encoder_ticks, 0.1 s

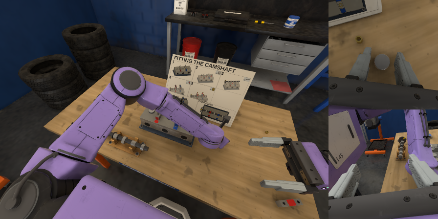R joints 143 96 37 131 142 80 -105, 319 -160 279, -23 96 -17, 97 23 1, 94. L joints 103 3 57 97 38 49 75, 515 -119 32, 54 -36 -76, -55 -83 0, 46. Torso joints 746. Base. Head 22 50. Camera 122 28 618, 60 24 -76, 37 -93 0
3678,3139,2470,3534,3663,2954,848,94,3220,2082,2692,3149,2477,2602,2900,46,746,0,0,2048,2293,2614

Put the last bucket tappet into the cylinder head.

3678,3139,2470,3534,3663,2954,848,94,3220,2083,2691,3150,2478,2601,2900,40,746,0,0,2048,2293,2614
